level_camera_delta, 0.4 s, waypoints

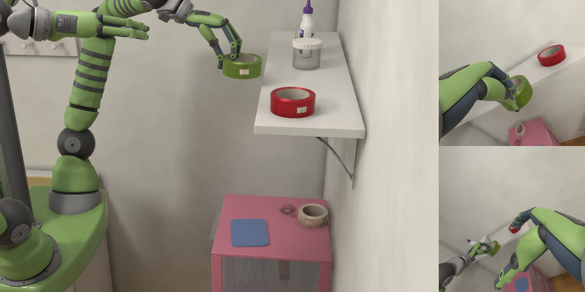R -219 260 1140, 47 34 81, 87 -4 -49, 118, tips 15 -28 141, 23 110 144, 6 110 144. L 10 404 1392, 36 93 -4, -93 36 10, 13, tips 14 -27 147, 22 -54 144, 6 -54 144. Camera 1955, 0 42 91, 100 1 0

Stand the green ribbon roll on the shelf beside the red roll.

R502500500500500500500 L590500430500503500488t502484499i498511496m499507497
